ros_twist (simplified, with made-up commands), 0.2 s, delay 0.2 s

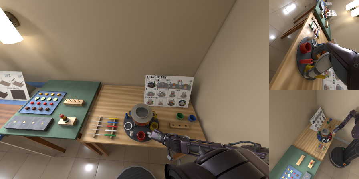R 294 -223 114, 28 -22 -93, 64 77 1, 72, tips 13 -3 105, 20 82 106, 6 82 106, -8 34 56, -18 33 49. Base. Head -17 47. Camera 125 -27 822, 65 -20 -73, -29 -96 0

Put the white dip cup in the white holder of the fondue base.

twist: {linear: {x: -0.064, y: -0.212, z: -0.006}, angular: {x: -0.13, y: -0.13, z: -0.16}}
gripper: {position: 0.072}
thumb: {thumb_x: 0.000, thumb_y: 0.000, thumb_z: 0.000}
index: {index_x: 0.000, index_y: 0.000, index_z: 0.000}
middle: {middle_x: 0.000, middle_y: 0.000, middle_z: 0.000}
ring: {ring_x: 0.000, ring_y: 0.000, ring_z: 0.000}
little: {little_x: -0.002, little_y: -0.005, little_z: 0.003}
cmd_vel: {linear: {x: 0.000, y: 0.000}, angular: {z: 0.00}}
head: {pan: 0.00, tilt: 0.00}
